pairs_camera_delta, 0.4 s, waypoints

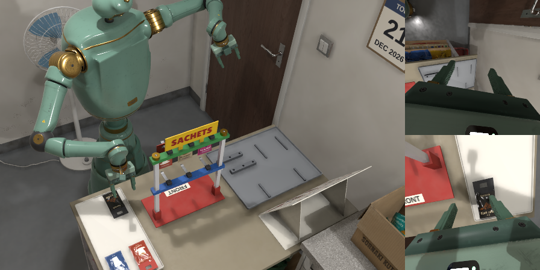R -329 233 1784, 4 83 56, -85 32 -41, 75. L 131 -352 2017, 34 56 76, 88 -48 -4, 77. Base. Camera 1543, 7 -71 -70

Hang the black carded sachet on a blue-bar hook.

R: position x=-40 y=+46 z=+24 rotation rx=+10.1 ry=-3.6 rz=+4.7 | L: position x=+0 y=+0 z=+0 | base forward=+0 left=+0 turn_left=+0.0
